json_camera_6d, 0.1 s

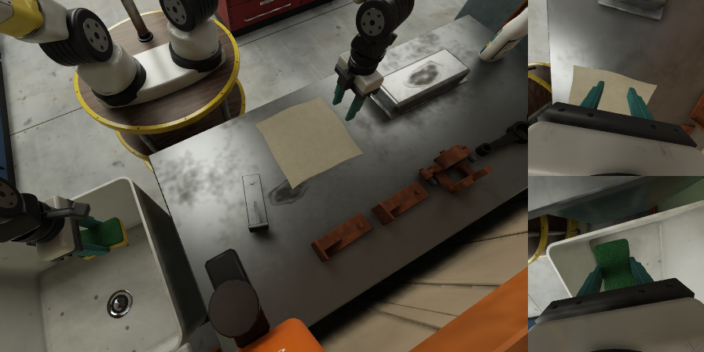R -387 146 565, 3 40 92, 45 82 -37, 55. L 223 -190 673, 3 40 92, 46 81 -37, 52. Camera 629, -3 -40 -92
{"right": {"position": [-0.387, 0.146, 0.565], "rotation": [0.894, -0.420, 0.154, 0.446, 0.817, -0.366], "gripper": 0.055}, "left": {"position": [0.223, -0.190, 0.673], "rotation": [0.889, -0.429, 0.162, 0.458, 0.810, -0.367], "gripper": 0.052}}

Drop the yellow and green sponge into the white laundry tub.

{"right": {"position": [-0.424, 0.175, 0.587], "rotation": [0.893, -0.420, 0.161, 0.449, 0.815, -0.367], "gripper": 0.054}, "left": {"position": [0.223, -0.190, 0.673], "rotation": [0.889, -0.429, 0.162, 0.458, 0.810, -0.366], "gripper": 0.052}}
